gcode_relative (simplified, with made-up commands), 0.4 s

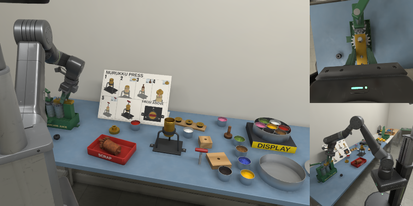R 624 -244 981, 30 30 -91, 71 -70 0, 32. Base. Camera -604 -27 1533, 75 -50 -43, -54 -84 3

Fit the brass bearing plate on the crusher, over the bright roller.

G91 G1 X0.7 Y-0.2 Z-0.9 A-0.1 B0.1 C0.0 S49.7
